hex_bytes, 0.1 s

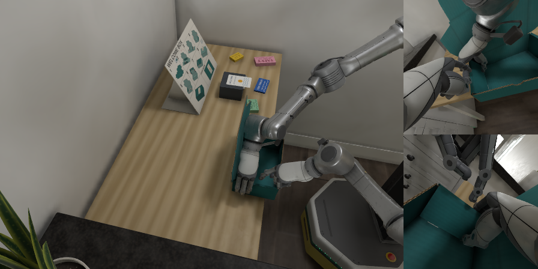R 166 991 612, -9 99 -12, -27 -14 -95, 36, tips 13 19 134, 25 69 135, 7 74 136, -11 75 131. L 278 924 587, -4 99 12, 100 4 -2, 0, tips 27 -85 102, 31 -118 131, 5 -44 69, -11 -40 63. Base. Camera 1806, 0 75 66, 100 0 0

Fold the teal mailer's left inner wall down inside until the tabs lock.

80680E809800800800C2F8008178008017F3801800800800800800800800800800800800800FFF800800800800800800800800800800800800800800800
